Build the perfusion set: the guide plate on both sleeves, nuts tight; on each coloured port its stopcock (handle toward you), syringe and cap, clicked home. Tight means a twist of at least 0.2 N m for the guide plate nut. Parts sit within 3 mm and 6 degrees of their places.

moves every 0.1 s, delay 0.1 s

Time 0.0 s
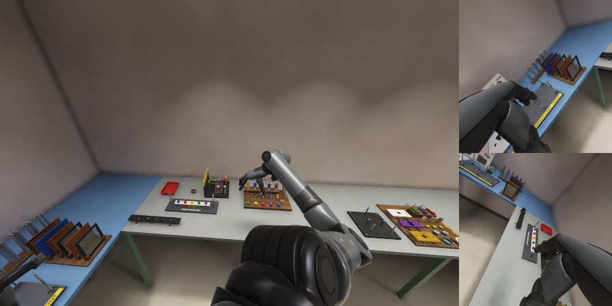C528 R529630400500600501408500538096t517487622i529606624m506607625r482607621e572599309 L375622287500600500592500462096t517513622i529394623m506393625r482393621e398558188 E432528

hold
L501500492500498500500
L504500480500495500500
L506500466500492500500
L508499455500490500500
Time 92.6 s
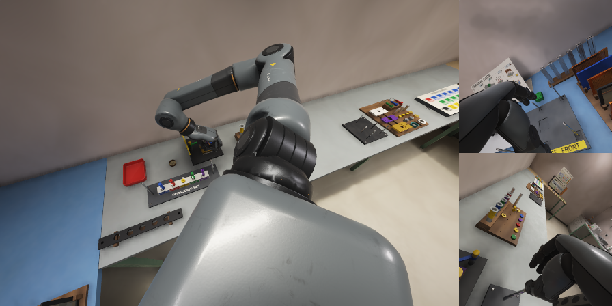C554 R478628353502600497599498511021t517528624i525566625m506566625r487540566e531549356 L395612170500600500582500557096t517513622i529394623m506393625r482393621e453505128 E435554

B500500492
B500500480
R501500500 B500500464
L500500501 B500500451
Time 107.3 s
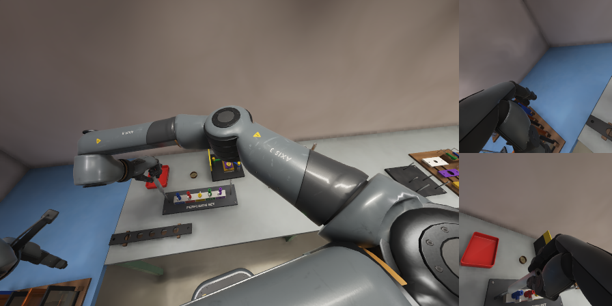C548 R426622332505600504537495593006t516534623i524556625m506557624r486543556e501551309 L384614267500600500597500477096t517513622i529394623m506393625r482393621e393507195 E483548

R502497499t503520493i499489496m500490495
R502498499
hold
R500499500
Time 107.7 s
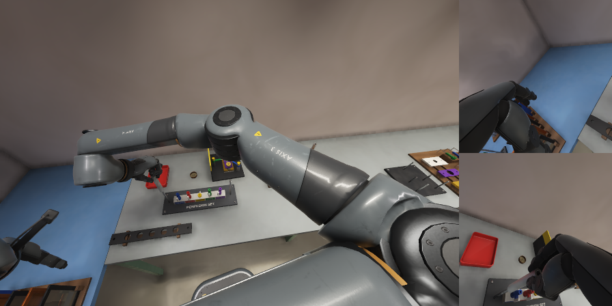C548 R427621332504600504537495593007t516533623i524556625m506557624r486543556e501551310 L384614267500600500597500477096t517513622i529394623m506393625r482393621e393507196 E483548

hold
hold
R501509499
R501520500
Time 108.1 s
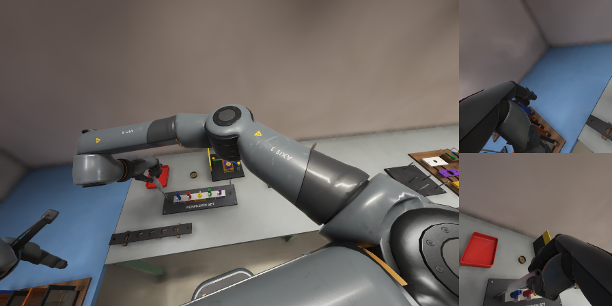C548 R427623332504600504537495593007t516533623i524556625m506557624r486543556e501552310 L384614267500600500597500477096t517513622i529394623m506393625r482393621e392508196 E483548

R500528500
R500531500
R500533499t503522492i499488495m500489495
R500532499t503525490i499487494m500488494e498522492
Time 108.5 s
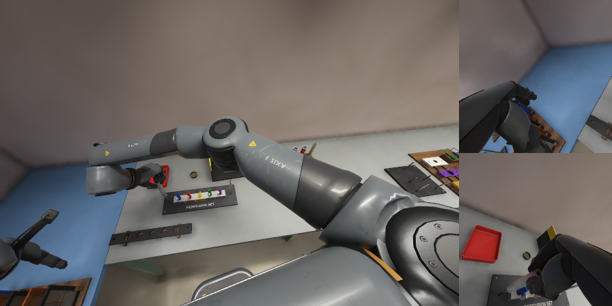C548 R427636332505600504537495593007t516533623i524556625m506557624r486543556e499559307 L384614267500600500597500477096t517513622i529394623m506393625r482393621e393508196 E483548

R501528499t504528488i499485493m500486493e499523493
R501524499t504530487e500520493
R501518499
R501513499t504529487
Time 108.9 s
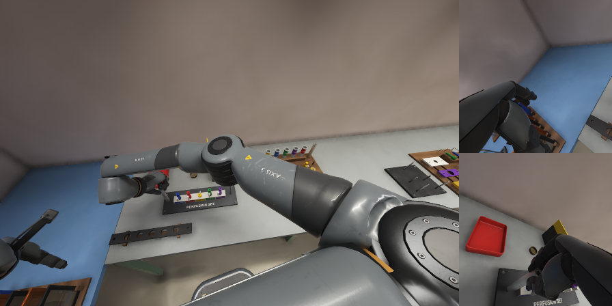C548 R427646332505600504537495593006t516534623i524556624m506557624r486543556e498567304 L384614267500600500597500477096t517513622i529394623m506393625r482393621e393507195 E483548

R501510500
R501508500
R502505500
hold
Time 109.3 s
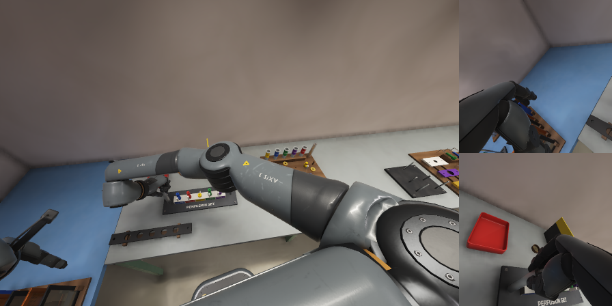C548 R427650332505600504537495593006t517534623i524557625m506557624r486543556e498569302 L384614267500600500597500477096t517513622i529394623m506393625r482393621e393507196 E483548

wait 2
Rt501515495i499492497m500493497
Rt499500500i500499500m500499500
Rt500499500i500501500m500501500
Rt500499500i500501500m500501500
Rt500499500i500502500m500502500
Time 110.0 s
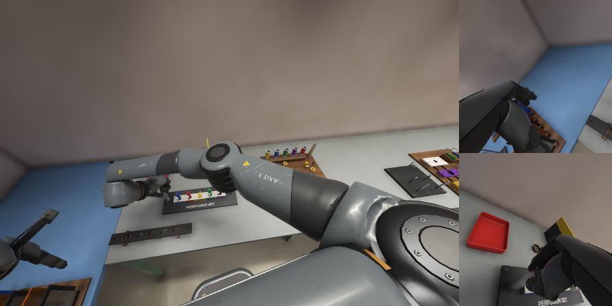C548 R427650332505600504537495593011t517531623i525559625m506558625r486543556e498569302 L384614267500600500597500477096t517513622i529394623m506393625r482393621e393507196 E483548

R501498500t500498500i500502500m500503500
R502488500t500492500i501510500m500510500r500498504
R505477501500501500500t500486500i502516499m500513500r500497506
R518470506500503500500t500491500i501511499r500498507
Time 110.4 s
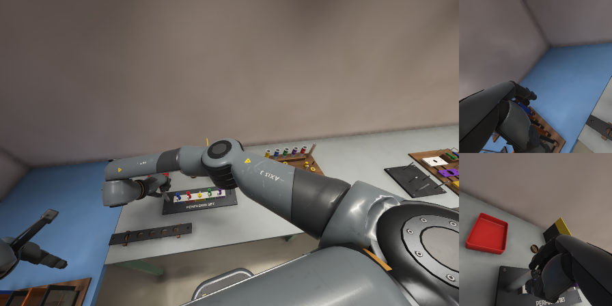C548 R428645332504600504537495593028t517524623i525569625m506568625r487541560e500566305 L384614267500600500597500477096t517513622i529394623m506393625r482393621e393507196 E483548

R533469510499506500500t500497500i500504500r500499506
R547474515499508500500r500500504
R556481517498509500500e551488533
R562488518498510500500r500500501e553493528
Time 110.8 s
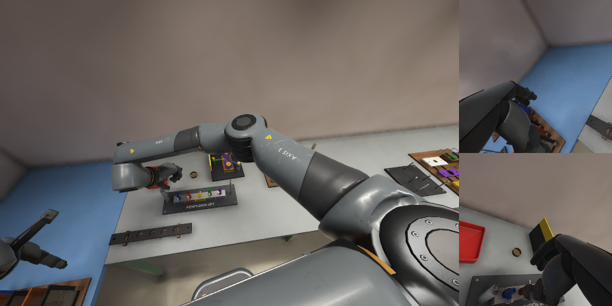C548 R446634337504600503547496588036t517520623i526573625m506573625r487540566e516558319 L384614267500600500597500477096t517513622i529394623m506393625r482393621e393507196 E483548

R563493518499511500500r500500501e554494522
R563497518499511500500
R563500517498511500500
R563500518498511500500
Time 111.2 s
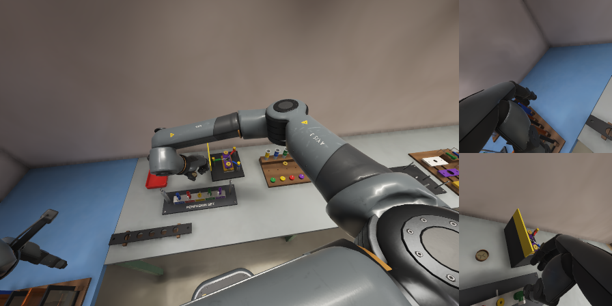C548 R472632345502600501560498580036t517520623i526573625m506573625r487540567e540555327 L384614267500600500597500477096t517513622i529394623m506393625r482393621e393507196 E483548

R564501518499511501500
R563501518499511501500
R563501518499511500500
R562500518499511500500
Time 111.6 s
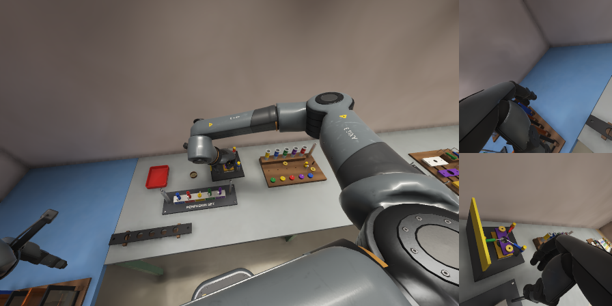C548 R500632353500600499572500569036t517520623i526573625m506573625r487540567e563552327 L384614267500600500597500477096t517513622i529394623m506393625r482393621e393507196 E483548

R562500517499511500500
R562500517499510501500
R562499518499510501500
R562500518499511501500
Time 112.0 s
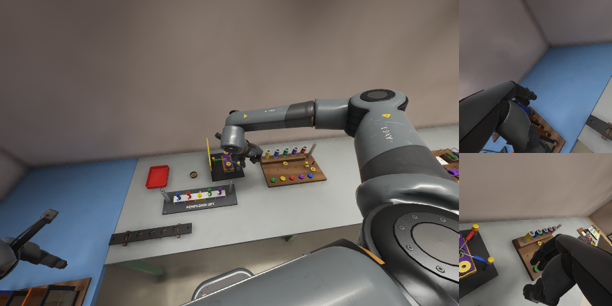C548 R527632361499600498582502557036t517520623i526573625m506573625r487540567e583547320 L384614267500600500597500477096t517513622i529394623m506393625r482393621e393507196 E483548

R561500518500511501500
R562500518500510501500
R561499518500510501500
R562500517499511501500
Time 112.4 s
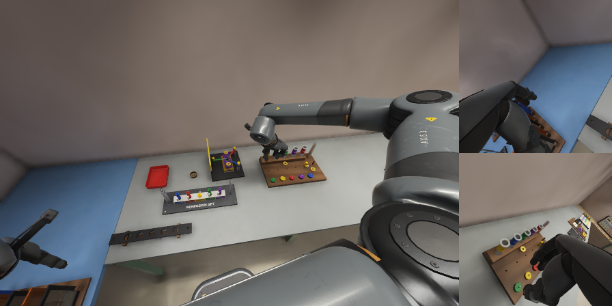C548 R553632369496600498590504544036t517520623i526573625m506573625r487540567e596544311 L384614267500600500597500477096t517513622i529394623m506393625r482393621e393507196 E483548

R562500518500511501500
R562501518500510501500
R561503518500510501500
R560507518500510501500
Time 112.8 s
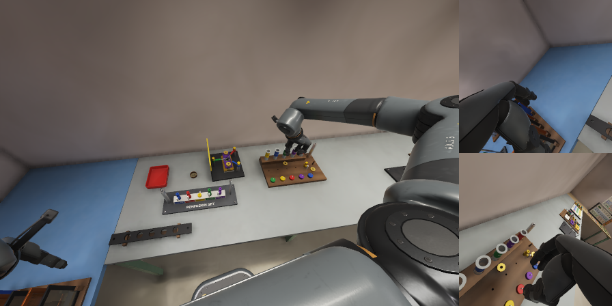C548 R580632377494600497595507529036t517520623i526573625m506573625r487540567e603543305 L384614267500600500597500477096t517513622i529394623m506393625r482393621e393507196 E483548

R558512516500510501500
R550516514501509500500
R539519511501507500500
R524519507501504500500
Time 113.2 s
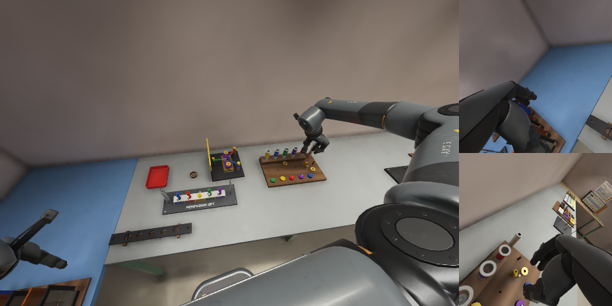C548 R602639383492600498598508516036t517520623i526573625m506573625r487540567e603547305 L384614267500600500597500477096t517513622i529394623m506393625r482393621e393507196 E483548

R513517503500502500500
R505510501
R501503500
hold
